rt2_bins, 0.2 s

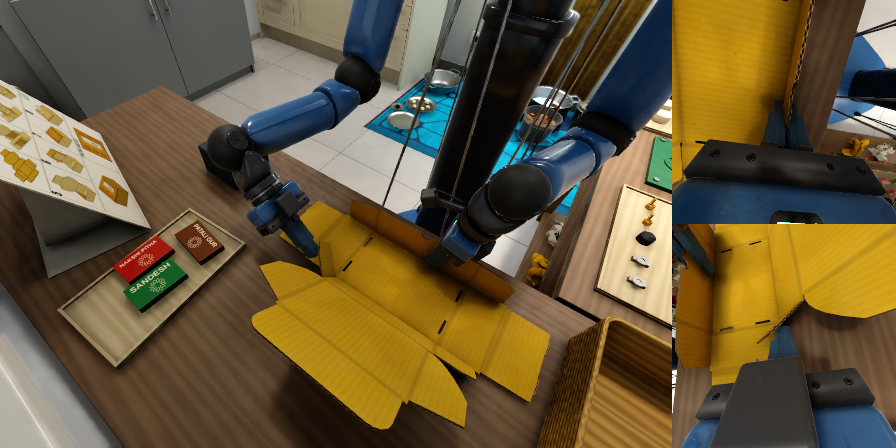R 495 -97 824, 0 74 -67, 100 0 0, 0. L 343 90 791, 0 -26 -97, -100 0 0, 7. Base. Camera 736 127 1308, -51 -36 -78, -60 80 2

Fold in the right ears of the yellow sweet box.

0 120 147 135 128 128 128 255 128 128 128 128 128 128 253 128 128 128
